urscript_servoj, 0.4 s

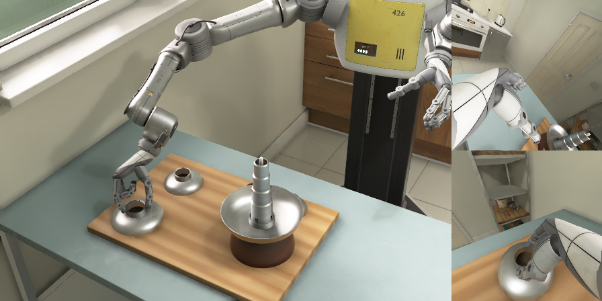R joints 57 63 -63 57 -122 32 -89, 831 -476 64, 50 37 -79, 59 -81 -1, 32, tips 13 14 134, 16 79 135, 7 47 77, -11 43 68. L joints 59 59 -27 144 -145 105 -31, 555 153 347, 72 -57 -39, -59 -80 8, 104, tips 9 10 133, 25 -112 135, 7 -113 135, -11 -113 131. Torso joints 684. Base. Camera 1808 279 1086, -73 -36 -58, -41 91 -4
servoj([1.0005, 1.0965, -1.1028, 0.9994, -2.1209, 0.5586, -1.5620]) # right
rq_move(176) # right
set_thumb([0.013, 0.014, 0.134]) # right
set_index([0.016, 0.079, 0.135]) # right
set_middle([0.007, 0.047, 0.077]) # right
set_ring([-0.011, 0.043, 0.068]) # right
servoj([1.0314, 1.0301, -0.4744, 2.5183, -2.5321, 1.8401, -0.5487]) # left
rq_move(0) # left
set_thumb([0.009, 0.010, 0.133]) # left
set_index([0.025, -0.112, 0.135]) # left
set_middle([0.007, -0.113, 0.135]) # left
set_ring([-0.011, -0.113, 0.131]) # left
set_torso([0.684])
set_base([0.000, 0.000, 0.0000])

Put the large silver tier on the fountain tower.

servoj([1.1081, 1.1289, -1.0901, 1.0733, -2.1061, 0.7006, -1.5517]) # right
rq_move(212) # right
set_thumb([0.014, 0.030, 0.132]) # right
set_index([0.018, 0.064, 0.132]) # right
set_middle([0.007, 0.047, 0.071]) # right
set_ring([-0.011, 0.044, 0.063]) # right
set_base([0.000, 0.000, 0.0001])
